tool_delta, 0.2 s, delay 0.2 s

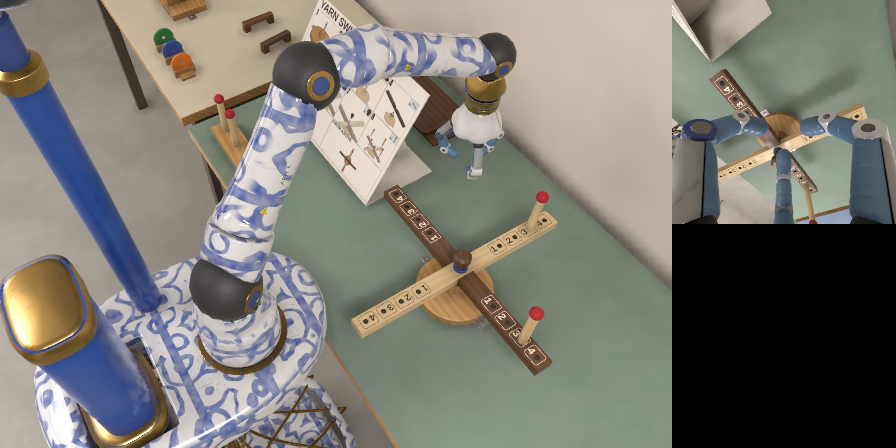R 237 882 784, 0 100 0, 87 0 -49, 38, tips 0 -27 132, 24 14 133, -23 13 133. Base. Camera 1103, -2 81 59, 100 2 0

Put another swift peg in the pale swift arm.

R495403508500499494501t500500500i500500500m500500500 B500500500
